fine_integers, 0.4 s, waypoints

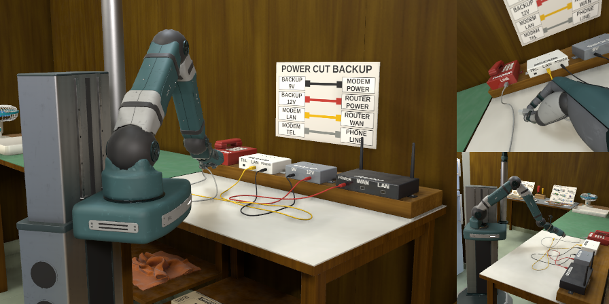R 31 669 90, -58 62 -53, 79 60 -16, 0, tips 12 37 125, 16 57 127, 7 46 62. Base. Camera 543 -1065 453, -23 96 -17, 97 24 -1
3066,66888,8977,-10383,-18790,-3703,0,1210,3723,12528,1573,5746,12699,696,4552,6222,0,0,0

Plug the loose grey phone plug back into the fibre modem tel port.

2233,66239,6156,-9410,-20404,-3946,0,1629,5030,12133,1781,4391,12283,693,4506,6259,-2,1,-1
